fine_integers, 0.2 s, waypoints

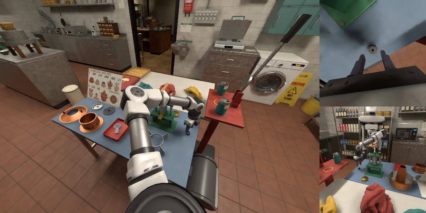R 739 -140 68, 0 0 -100, 78 -62 0, 46. Base. Head 7 41. Camera 254 10 675, 75 9 -66, 12 -99 0
73890,-14017,6799,28254,13670,13,4575,0,0,0,1226,7150

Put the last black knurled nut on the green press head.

73890,-14017,5754,28259,13663,14,4175,2,-3,1,1232,7151
